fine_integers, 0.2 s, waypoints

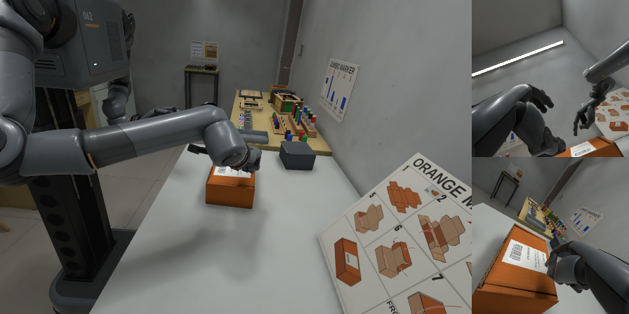R 554 -168 899, 12 24 -96, 42 87 27, 0, tips 35 77 94, 30 110 121, 6 40 65, -13 37 59. L 329 -51 970, 87 -34 -36, -41 -7 -91, 62, tips 17 -7 124, 27 -86 125, 6 -86 125, -13 -40 67. Base. Camera 518 -720 1249, 2 88 -47, 100 2 8
55404,-16799,89893,6847,29698,4049,0,3541,7739,9441,2953,11010,12071,560,4018,6491,-1301,3747,5935,32882,-5055,96975,-14544,16917,-13415,6244,1691,-715,12386,2711,-8573,12472,560,-8644,12477,-1310,-4026,6693,0,0,0

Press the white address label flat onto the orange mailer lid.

55386,-16800,89883,6845,29694,4054,0,3543,7754,9418,2992,11028,12064,560,4091,6511,-1278,3740,5966,32862,-5047,96975,-14539,16908,-13415,6276,1701,-682,12369,2716,-8571,12474,560,-8663,12479,-1329,-4024,6704,2,0,2
